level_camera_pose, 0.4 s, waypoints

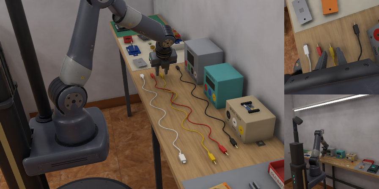R 34 647 1274, -9 90 42, 98 -1 22, 30. Base. Camera 674, -4 51 86, 100 8 0
R509662568491590542598499522030 B500500500

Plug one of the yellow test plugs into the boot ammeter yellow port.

R509665568491590542598499521030
